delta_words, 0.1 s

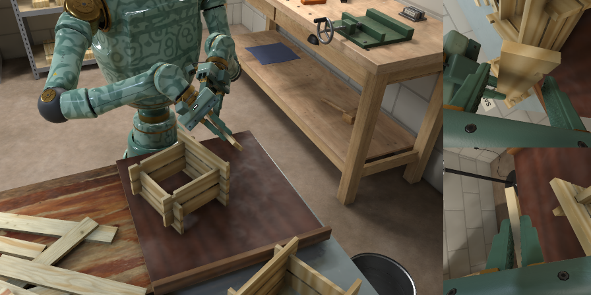R 10 636 878, 73 63 -27, -69 64 -35, 9. L -35 632 995, -15 52 -84, 53 76 37, 61. Base. Camera 856, 0 61 79, 100 0 0

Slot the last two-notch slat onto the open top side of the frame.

R right 0 close 9 L right 1 up 3 away 6 B500500500
